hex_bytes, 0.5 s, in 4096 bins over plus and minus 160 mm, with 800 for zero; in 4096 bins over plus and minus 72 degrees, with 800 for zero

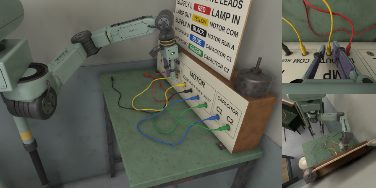R 147 414 860, 21 98 6, -28 0 96, 22. Base. Camera 504, 1 52 86, 100 -1 0

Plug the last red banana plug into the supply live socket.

81F80377F80280E7FFC6C800800800
